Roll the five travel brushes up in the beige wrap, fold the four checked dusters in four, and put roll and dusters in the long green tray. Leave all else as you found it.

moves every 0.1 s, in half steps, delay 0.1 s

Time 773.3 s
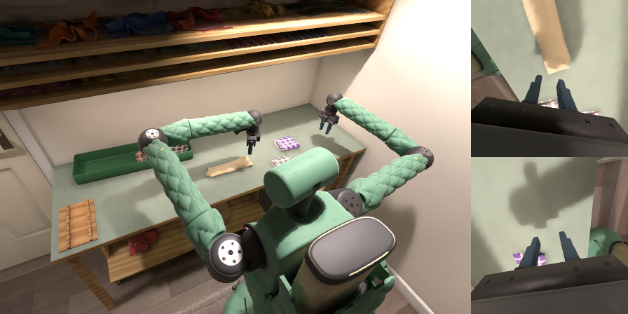C543 R647733563500600500551500414039e727698467 L535735513499600500507500600030e424670447

L584504488501476498500e567498544
L580504490500478500500e566496540
L580506490500480500500e568502540
L577510490501484498500e564508536
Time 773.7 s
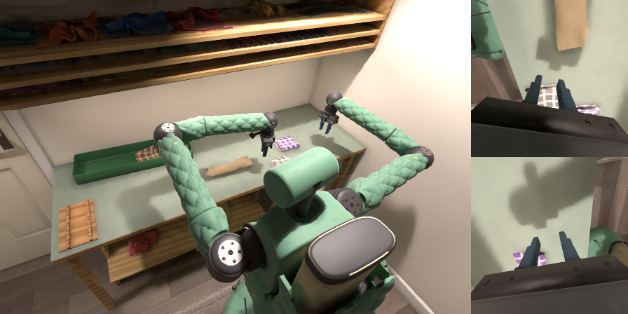C543 R647732563500600500551500414039e727698467 L553737511499600500490500599030e438668456

L574514490501486498500e565510535
L570516489500486500500e564512533
L571520487500484500500e566516533
L569522488501484498500e566516530
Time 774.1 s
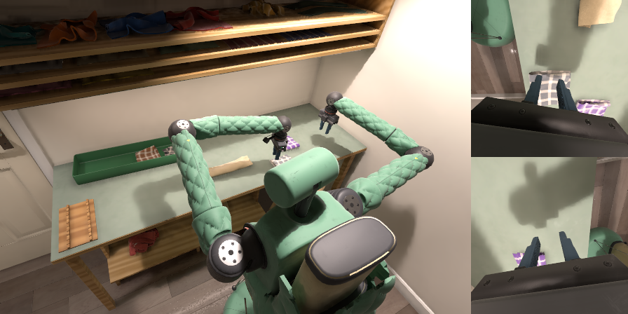C543 R647732563500600500551500414039e727698467 L570741509499600500478500598030e451668463

L564526489501486498500e563518528
L559524490500486500500
L557522488500484500500
L552520492501484498500
